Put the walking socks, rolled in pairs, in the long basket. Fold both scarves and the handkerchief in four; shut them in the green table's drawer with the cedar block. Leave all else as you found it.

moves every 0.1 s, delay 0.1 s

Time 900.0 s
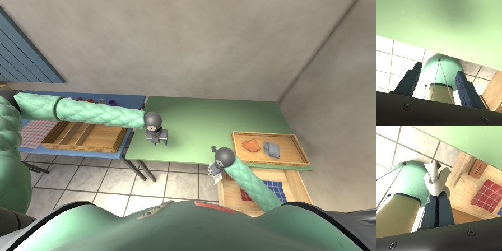C552 R543691310500600500587500550003e628668221 L458669346500600500600500499058e342571327 E500552

R516504487500513501500
R517506487500513501500
R518509487500513501500
R519511487500513502500
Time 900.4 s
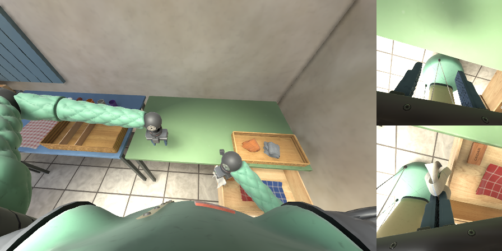C552 R550693305498600499595502532003e629665208 L458669346500600500600500499058e342571327 E500552

R519513488500513502500
R518515489500514501500
R516517490500514501500
R514517491500513502500
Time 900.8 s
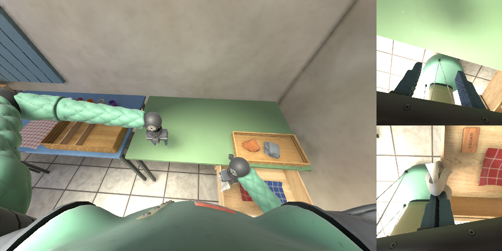C552 R558699301496600500599504513003e629661195 L458669346500600500600500499058e341571327 E500552

R512517494500513502500
R509518496500512502500
R505520497500508502500
R504522499500503503500
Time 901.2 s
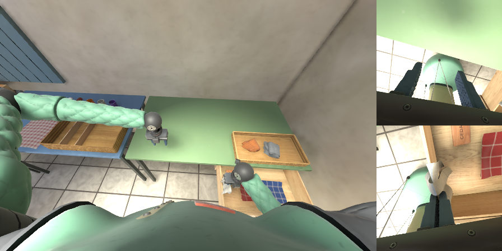C552 R562707299493600500600507495003e625660187 L458669346500600500600500499058e342571327 E500552

R503525499500500503500
R502527499501500504500
R501527499501500504500
R501525499500500503500
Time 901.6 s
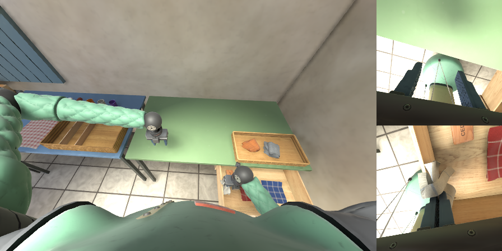C552 R563719298488599501599512494003e624659184 L458670346500600500600500499058e342571327 E500552

R500520499500500502500
R500514499
R500507499501500501500
hold
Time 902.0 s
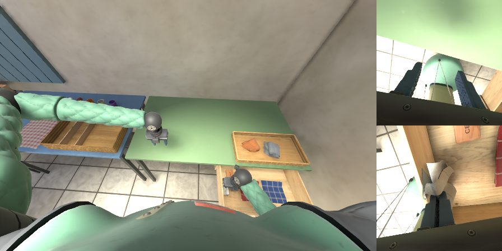C552 R563726299485599501599515494003e624659184 L458669346500600500600500499058e342571327 E500552

hold
hold
hold
hold
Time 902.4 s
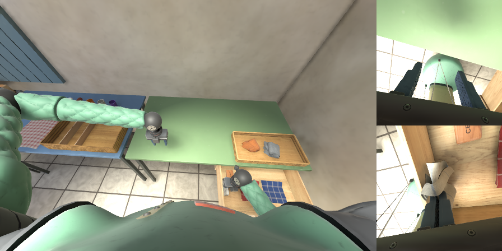C552 R563727299485599501599515494003e623659184 L458670346500600500600500499058e342571327 E500552

hold
hold
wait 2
R502498499500500501500
R505497499500500503500
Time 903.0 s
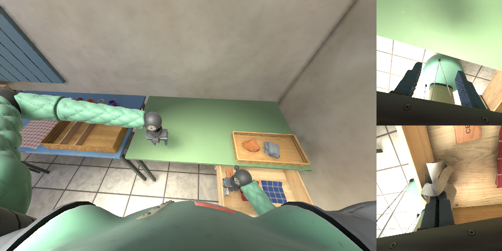C552 R563727299485599501599515494003e624659184 L458670346500600500600500499058e342571327 E500552

R507496499500500504500
R509496499500500505500
R509496499500500506500
R510496499500500507500
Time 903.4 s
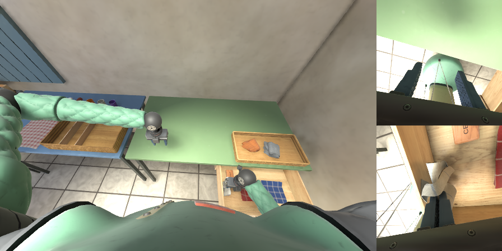C552 R567726298477597501597523494003e627656182 L458670346500600500600500499058e342571327 E500552

R510497499501500507500
R509498499501500508500
R508499499500501508500
R509500499500501507500
